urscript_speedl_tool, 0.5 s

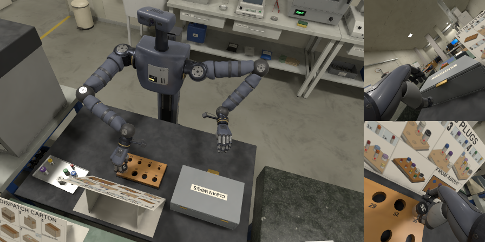R -242 1142 599, 0 100 -1, -44 -1 -90, 25, tips 14 24 124, 25 66 125, 5 63 125, -11 43 56, -22 42 51. L 266 1046 674, -5 69 -72, 4 72 69, 50, tips 15 -15 124, 21 -79 126, 4 -79 125, -12 -80 122, -27 -82 110. Base. Camera 2005, 5 77 63, 100 -6 0

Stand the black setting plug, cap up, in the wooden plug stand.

speedl(in_tool([0.001, 0.000, 0.010, 0.00, 0.00, 0.00]), a=5) # right
rq_move(229) # right
set_thumb([0.000, 0.000, 0.000]) # right
set_index([0.000, 0.000, 0.000]) # right
set_middle([0.000, 0.000, 0.000]) # right
set_ring([0.000, 0.000, 0.000]) # right
set_little([0.000, 0.000, 0.000]) # right
speedl(in_tool([0.000, 0.000, 0.000, 0.00, 0.00, 0.00]), a=5) # left
rq_move(124) # left
set_thumb([0.000, 0.000, 0.000]) # left
set_index([0.000, 0.000, 0.000]) # left
set_middle([0.000, 0.000, 0.000]) # left
set_ring([0.000, 0.000, 0.000]) # left
set_little([0.000, 0.000, 0.000]) # left
set_base([0.000, 0.000, 0.000])
